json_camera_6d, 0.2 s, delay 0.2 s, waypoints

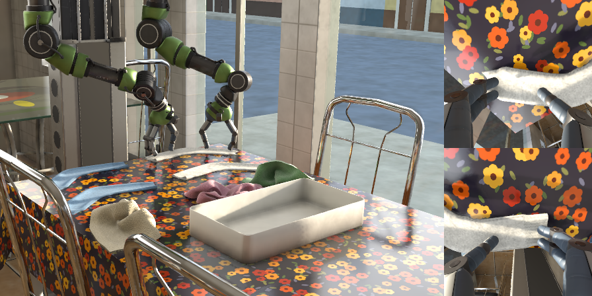R -203 3 2194, -2 97 26, -69 18 -70, 64, tips 0 -41 145, 12 40 146, -12 40 146. L -11 -12 2260, -1 97 26, -100 -3 8, 64, tips 0 41 146, 12 -40 147, -12 -40 147. Base. Camera 1391, 2 -96 -26
{"right": {"position": [-0.203, 0.003, 2.194], "rotation": [0.724, 0.192, -0.663, -0.690, 0.177, -0.702], "gripper": 0.064, "thumb": [0.000, -0.041, 0.145], "index": [0.012, 0.040, 0.146], "middle": [-0.012, 0.040, 0.146]}, "left": {"position": [-0.011, -0.012, 2.260], "rotation": [-0.083, 0.258, -0.962, -0.996, -0.030, 0.078], "gripper": 0.064, "thumb": [0.000, 0.041, 0.146], "index": [0.012, -0.040, 0.147], "middle": [-0.012, -0.040, 0.147]}, "base": [0.000, 0.000, 0.000]}

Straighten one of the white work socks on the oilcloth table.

{"right": {"position": [-0.203, 0.011, 2.196], "rotation": [0.724, 0.192, -0.663, -0.690, 0.177, -0.702], "gripper": 0.064, "thumb": [0.000, -0.041, 0.145], "index": [0.012, 0.040, 0.146], "middle": [-0.012, 0.040, 0.146]}, "left": {"position": [-0.012, -0.004, 2.262], "rotation": [-0.083, 0.259, -0.962, -0.996, -0.033, 0.077], "gripper": 0.064, "thumb": [0.000, 0.041, 0.145], "index": [0.012, -0.040, 0.146], "middle": [-0.012, -0.040, 0.146]}, "base": [0.000, 0.000, 0.000]}
